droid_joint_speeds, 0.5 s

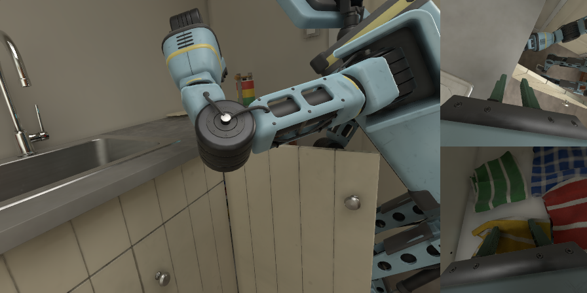R joints 56 -12 -34 61 -24 -49 42, 615 30 544, 69 8 -72, 9 -100 -2, 60. L joints 102 50 -29 109 104 -110 -21, 473 253 1011, 8 -46 -88, -98 -17 0, 30. Torso joints 299. Base. Camera 99 819 1064, 53 -80 -26, -85 -52 -12

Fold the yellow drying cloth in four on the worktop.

[-0.15, 0.02, -0.04, 0.21, -0.05, -0.09, 0.00, 0.46, 0.00, 0.00, 0.00, 0.00, 0.00, 0.00, 0.00, 0.73, 0.000, 0.000, 0.000, 0.000]
